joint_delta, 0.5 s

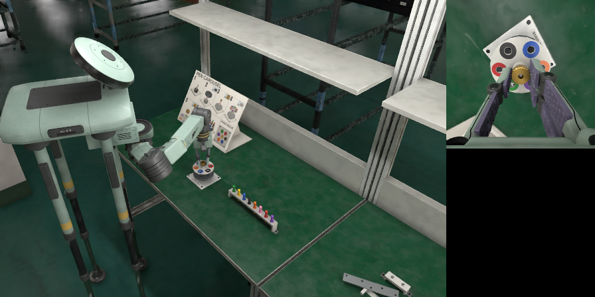R joints 89 111 -67 140 -59 88 154, 496 -55 904, 0 0 -100, -99 16 0, 25. Torso joints 586. Base. Camera 199 -1408 2013, 22 77 -60, 96 -28 0

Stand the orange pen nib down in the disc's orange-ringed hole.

R501502500500501498508512 B500500500
